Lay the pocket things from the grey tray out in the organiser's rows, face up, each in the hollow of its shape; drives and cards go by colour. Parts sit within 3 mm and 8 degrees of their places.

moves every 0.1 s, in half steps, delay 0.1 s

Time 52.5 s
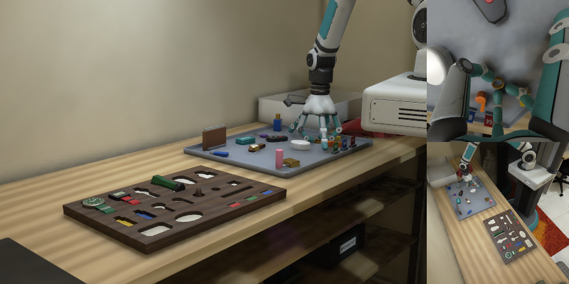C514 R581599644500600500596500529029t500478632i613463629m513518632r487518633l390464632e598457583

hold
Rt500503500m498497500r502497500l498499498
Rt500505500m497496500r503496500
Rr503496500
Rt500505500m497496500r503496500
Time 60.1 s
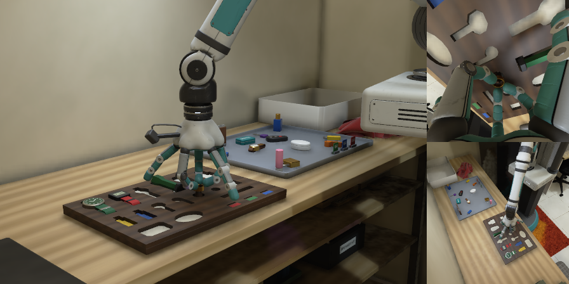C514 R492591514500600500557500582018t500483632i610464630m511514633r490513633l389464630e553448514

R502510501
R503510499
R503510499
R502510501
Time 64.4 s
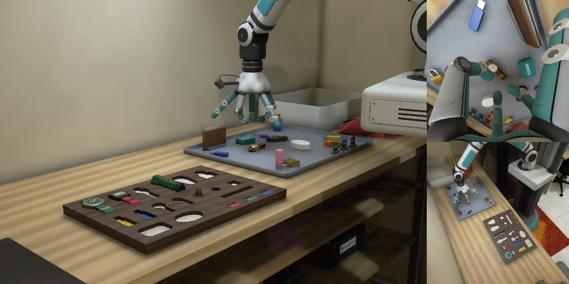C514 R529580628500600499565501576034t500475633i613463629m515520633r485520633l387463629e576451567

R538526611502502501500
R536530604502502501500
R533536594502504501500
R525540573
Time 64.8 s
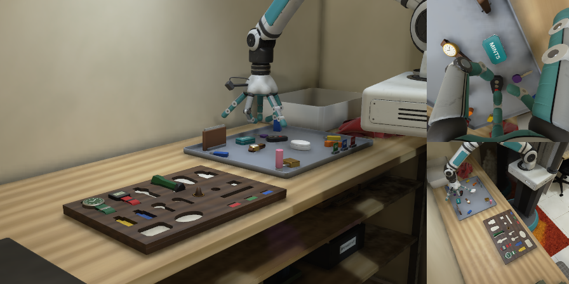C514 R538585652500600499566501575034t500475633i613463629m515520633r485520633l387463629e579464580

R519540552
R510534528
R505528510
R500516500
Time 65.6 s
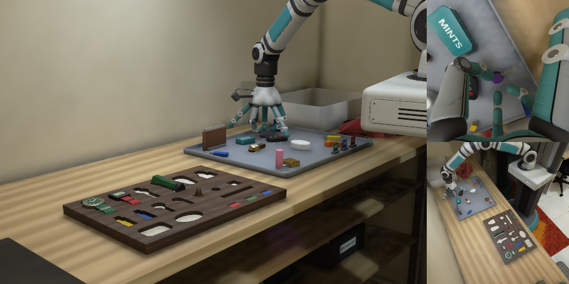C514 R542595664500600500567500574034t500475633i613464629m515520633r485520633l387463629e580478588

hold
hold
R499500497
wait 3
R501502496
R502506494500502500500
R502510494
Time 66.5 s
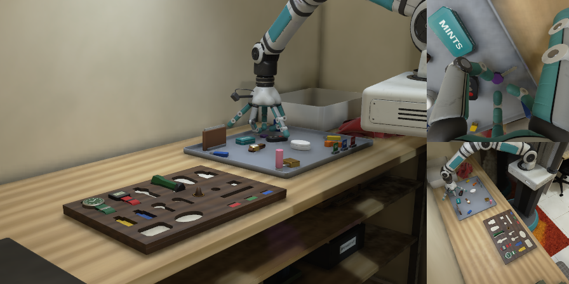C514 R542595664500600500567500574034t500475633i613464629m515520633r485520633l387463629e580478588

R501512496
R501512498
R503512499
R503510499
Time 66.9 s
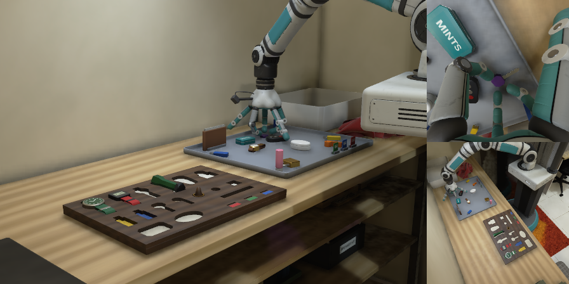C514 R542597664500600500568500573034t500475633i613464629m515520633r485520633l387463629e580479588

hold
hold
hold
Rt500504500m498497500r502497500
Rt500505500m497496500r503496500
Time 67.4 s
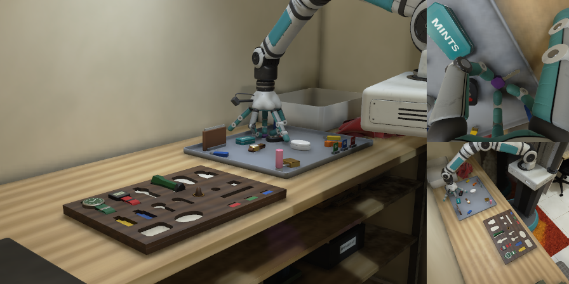C514 R542599664500600500568500573034t500475633i613464629m515520633r485520633l387463629e580479589

Rt500505500m497496500r503496500
Rt500505500m497496500r503496500
Rt500504500m497496500r503496500
Rt500505500m497495500r503496500
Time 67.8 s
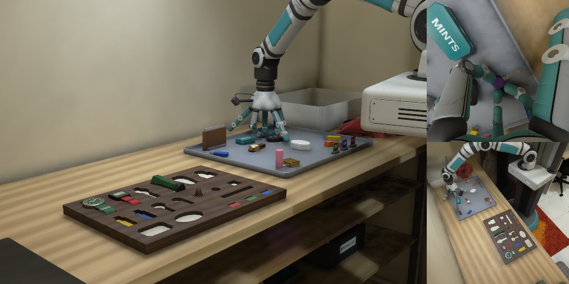C514 R542599664500600500568500573023t500481633i613464629m511516633r488515633l387463629e580479589

Rt500500499m499499499r501500499
Rt500502497i498500502m498497497r502498497l501500501
Rt500504496i495502505m498497496r503497496l504501504
Ri494502505l506502506
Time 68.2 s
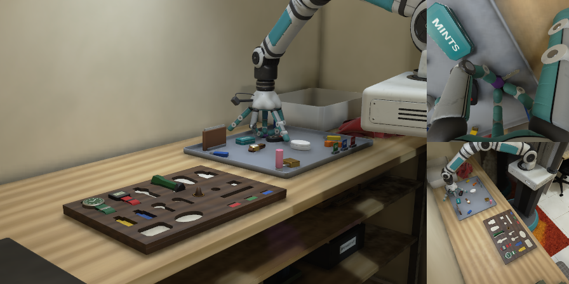C514 R542599664500600500568500573022t500481633i612464630m511515633r489515633l388463630e580479589

Rt500504498i493502506r502497498l507502506
Ri494502505l506502505
Ri494502505m498497498l504502503
hold
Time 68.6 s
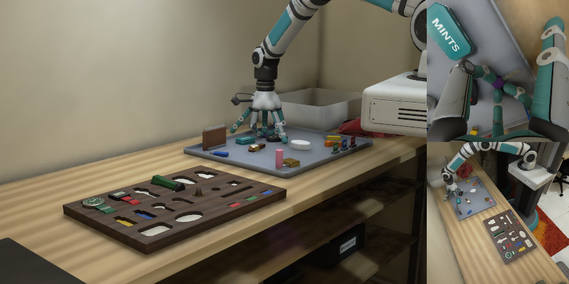C514 R542599664500600500568500573022t500481633i605466636m511515633r489515633l397466637e580479589

Ri498501501
Ri501499499
Ri501499499l499499499
Ri502499499
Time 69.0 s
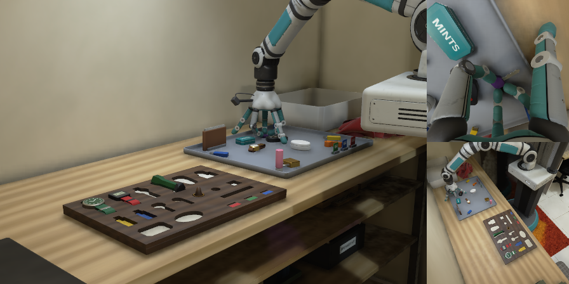C514 R542599664500600500568500573022t500481633i600467640m511515633r489515633l400468640e580479589

hold
hold
Rr501498499
Ri501500499
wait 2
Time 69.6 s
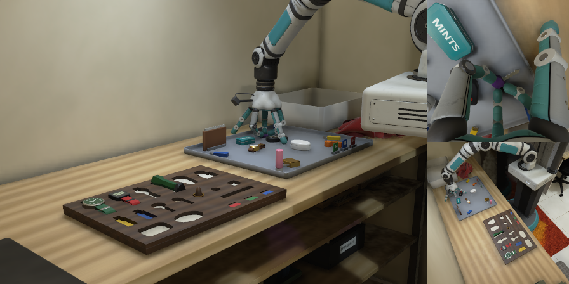C514 R542599664500600500568500573022t500481633i601467639m511515633r489515633l400467640e580480589

hold
R501498498i505499496l495498496
R501494498
R500490500i505499496
R501486498i505498495l495499496
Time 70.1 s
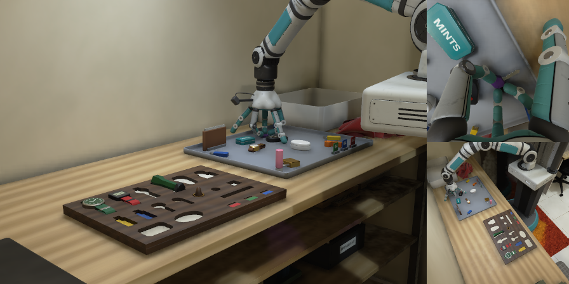C514 R542598664500600500568500573022t500481633i605466636m511515633r489515633l399467639e580479588

R499472496500498500500i505498495l495499496
R496458486500494500500i504498495
R485444462500480500500
R474438437500466500500
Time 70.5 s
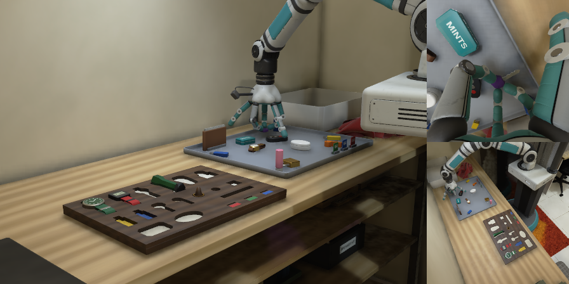C514 R541592663500600500566500575022t500481633i610464631m511515633r489515633l398467638e580475587

R465442413500454500500
R458454394500446500500
R454466387500440500500
R453476384500438500500
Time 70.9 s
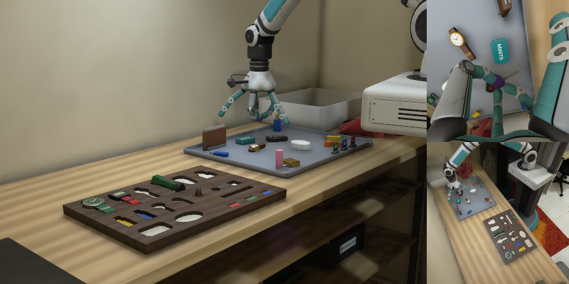C514 R534580645500600500539500592022t500481633i609464631m511515633r489515633l398467638e578459575

R452486382498438499500
R452492382498438499500
R454496382498436499500
R453500384500436500500
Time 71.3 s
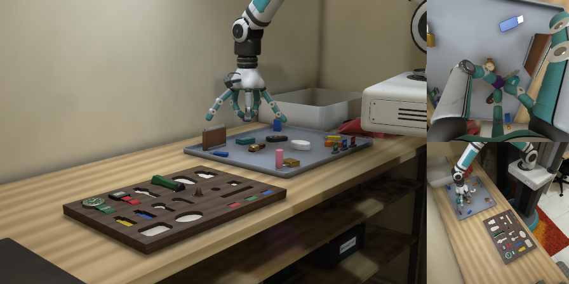C514 R523576620500600500493500600022t500481633i609464631m511515633r489515633l397467638e574448562

R453502384500438500500
R454500382498438499500
R454500382498438499500
R451502384497438501500
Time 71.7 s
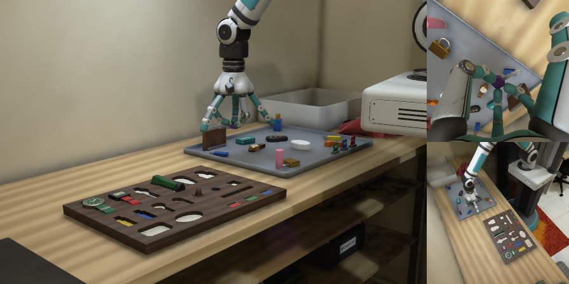C514 R513576595501600501448500586022t500481633i609464631m511515633r489515633l397467638e570443550

R453504384497436501500
R453504384499436502500
R453504384500438500500
R453506384498438499500
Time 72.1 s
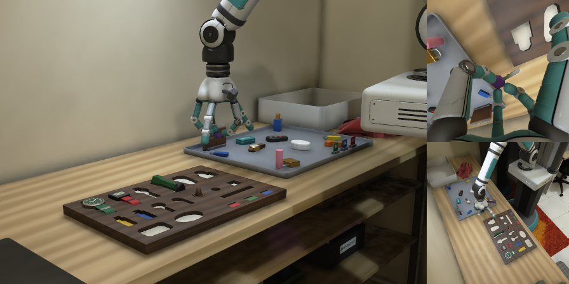C514 R502576570500600501415500552022t500481633i609464631m511515633r489515633l397467638e566441539

R453508384498438499500
R453510384497438501500
R455512385497438501500
R455516385499438502500
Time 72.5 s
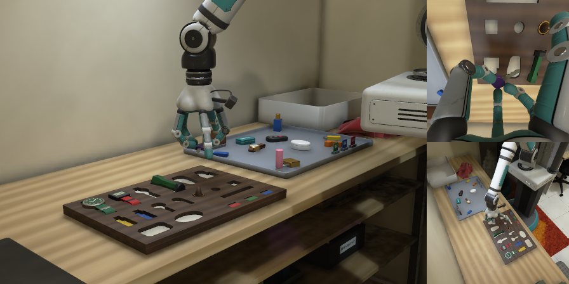C514 R491578544500600500400500508022t500481633i609464631m511515633r489515633l397467638e560443528

R453520384499438502500
R454524387498438499500
R458528394498442499500
R462532402499446502500
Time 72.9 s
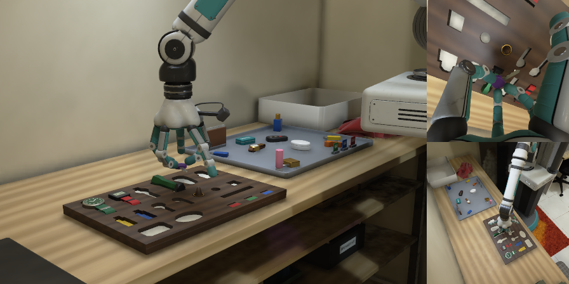C514 R481582519501600501408501461022t500481633i609464631m511515633r489515633l397467638e552448516

R469534421499456502500
R477536440497468501500
R486534464497482501500
R495526484499492502500
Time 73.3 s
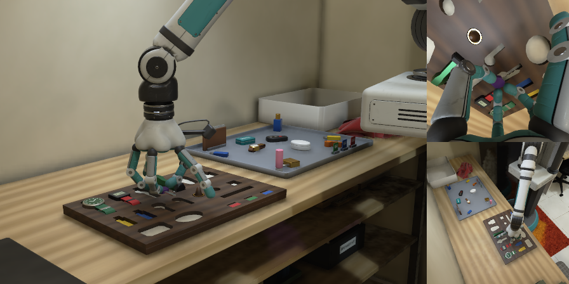C514 R473589501501600500426501433022t500481633i609464631m511515633r489515633l397467638e546457508

R501514496
R502504501
hold
hold
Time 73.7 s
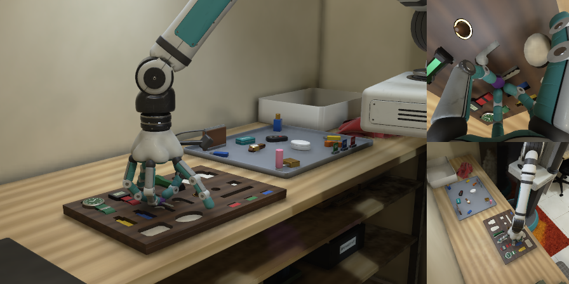C514 R472593499500600500428500431022t500481633i609464631m511515633r489515633l397467638e544459506

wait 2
R503500503
R503500503500498500500
hold
R502502501500500500500
hold
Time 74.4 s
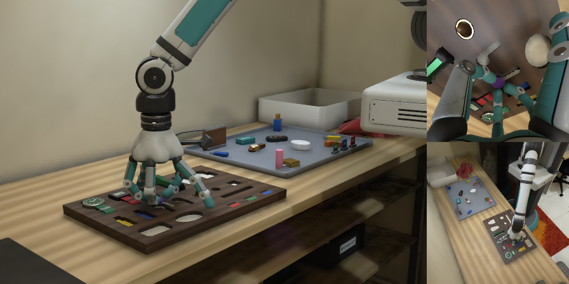C514 R472593500500600500429500430022t500481633i609464631m511515633r489515633l397467638e544459507

Ri502500499l495498496
hold
Ri502500499l495498496
Rl495498496
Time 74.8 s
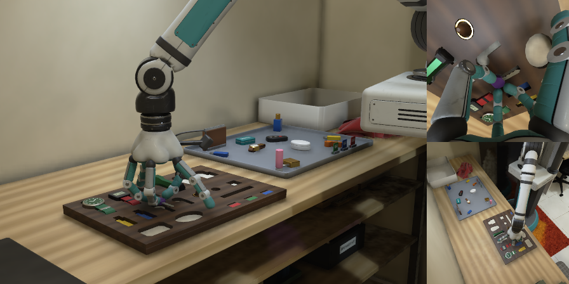C514 R472593500500600500428500430022t500481633i611464630m511515633r489515633l395466636e544459507

Rl495498496
Rl495499496
Rl495499496
hold
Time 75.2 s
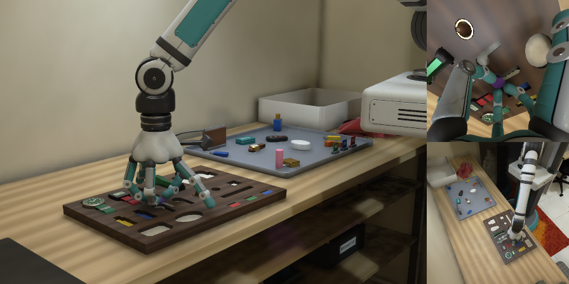C514 R472593500500600500428500430022t500481633i612464629m511515633r489515633l390464632e544459507

hold
hold
hold
R502500501500498500500
R500502500
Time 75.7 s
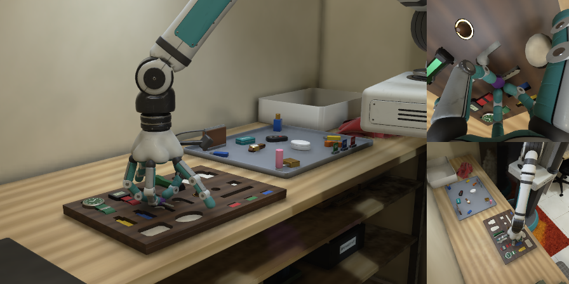C514 R472593500500600500428500430022t500481633i612464629m511515633r489515633l387464629e544459507

R502506501
R502508501
R502508501
R502506501
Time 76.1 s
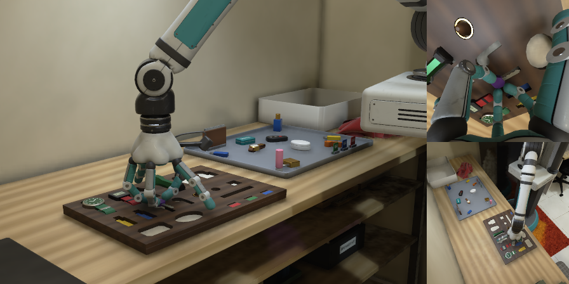C514 R472594500500600500429500430022t500481633i612464629m511515633r489515633l387464629e544460507

hold
hold
hold
Rt500502499m499498499r501499499l499500499
Rt500499500m500499500r500499500l501500500
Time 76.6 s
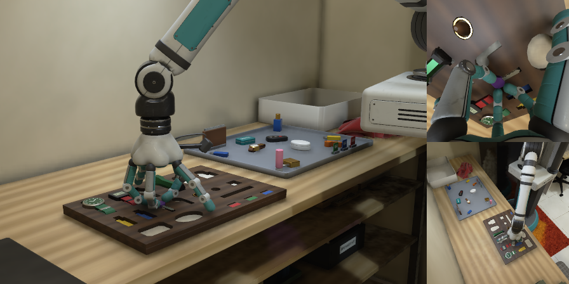C514 R472595500500600500429500430022t500481633i612464629m511515633r489515633l387464629e543460507

Rm500501500r500501500l501500500
Rt500499500m501501500r499501500l500500501
Rt500498500m501502500r498502500
Rt500495500i501500500m503504500r497504500
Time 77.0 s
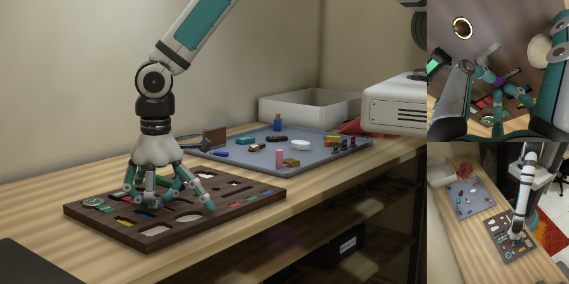C514 R472595500500600500429500430023t500480633i612464629m511516633r489516633l387464629e543460507

Rt500495500m503504500r497504500
hold
hold
hold
Ri500499500
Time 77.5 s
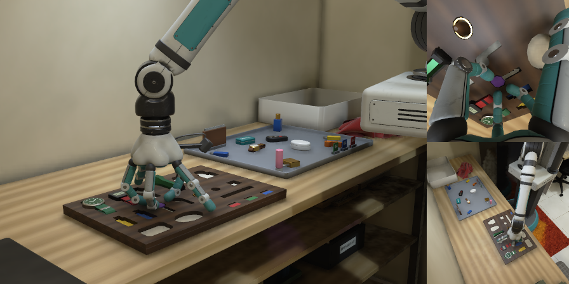C514 R472595500500600500429500430034t500475633i613463629m514520633r485520633l387464629e543460507

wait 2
R502486501
R502470501
R503458499
R504458499
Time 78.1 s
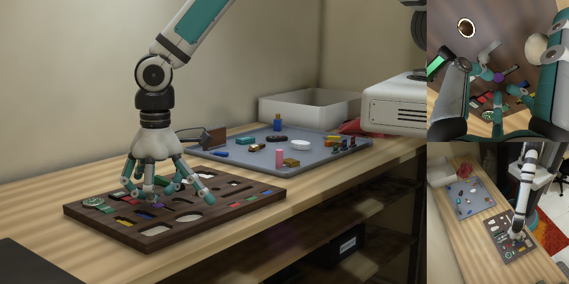C514 R472591500500600500429500430034t500475633i613463629m514520633r485520633l387464629e545458507

R502464501
R502476501
R502488501
hold
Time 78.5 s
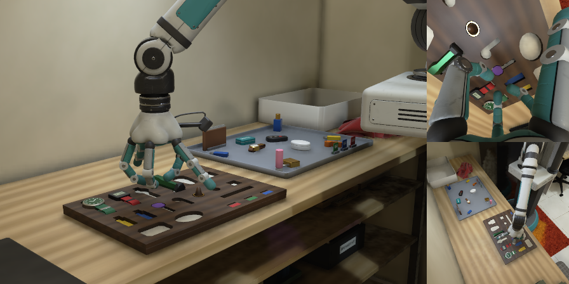C514 R472584499500600500429500430034t500475633i613463629m514520633r485520633l387464629e548454507

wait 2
Rt500497502m502503502r498503502
Rt500484511m510514511r490514511
Rt500463516m524532516r477532516
Rt500445512m533545512r468545512
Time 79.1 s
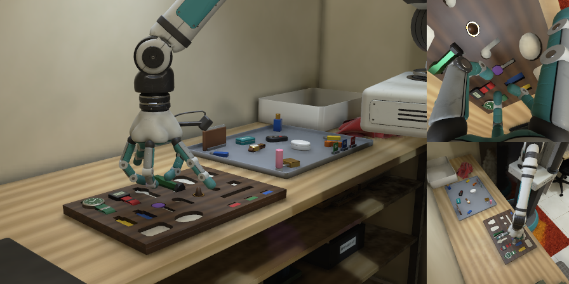C514 R472583499500600500429500430042t500471636i613463629m517523636r483523636l387464629e548454507

Rt500453503m529540503r471540503
Rt500470497
hold
hold
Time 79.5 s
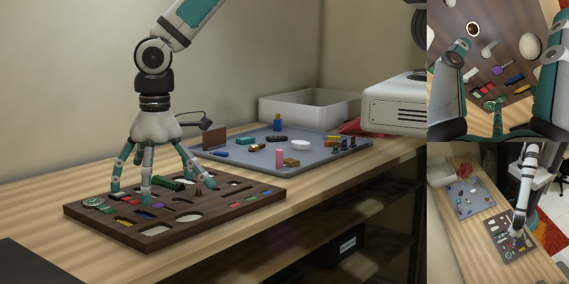C514 R472583499500600500429500430156t500414648i613463629m551569648r450569648l387464629e548454507

hold
R505492504t500508500m498498500r502498500
R508486509t500512500m496495500r504495500
R517484518500498500500t500512500m494492500r506492500
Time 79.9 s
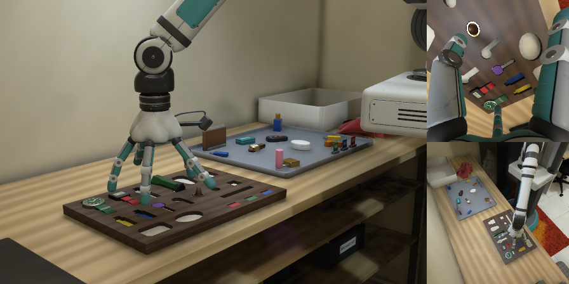C514 R472583500500600500429500430158t500412647i613463629m552572647r448572647l387464629e548454507

R528486530500496500500t500509499m494492499r506492499
R538488544500494500500t500506500m494492499r506492499
R547490555500494500500t500505500m494492499r506492499
R554492561500494500500t500504500m494491500r506491500
